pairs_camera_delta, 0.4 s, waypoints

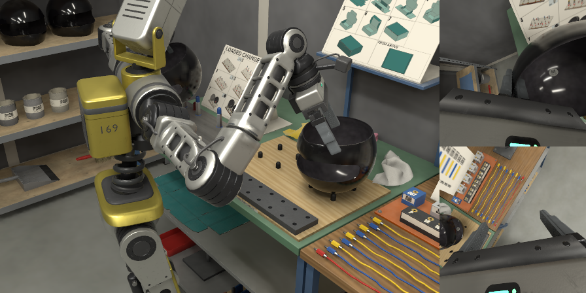R 231 -25 1041, 50 80 32, -19 46 -87, 110. L -214 -420 2216, 37 42 83, 13 86 -49, 6. Base. Camera 954, -2 -88 -47

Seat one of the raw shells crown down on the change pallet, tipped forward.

R: position x=+0 y=+1 z=-1 | L: position x=-6 y=+9 z=+7 rotation rx=-0.8 ry=+0.1 rz=-0.5 grip=-6 | base forward=+0 left=+0 turn_left=+0.0
